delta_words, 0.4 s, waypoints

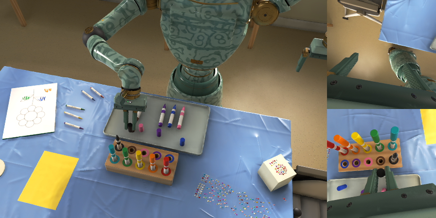R -118 899 591, -6 87 -49, -99 0 11, 18. L 548 743 726, 0 100 0, -97 0 23, 110. Base. Camera 1046, 0 80 60, 100 -1 0

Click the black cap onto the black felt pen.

R left 43 up 29 near 29 cw 6 close 17 L right 0 B500500500
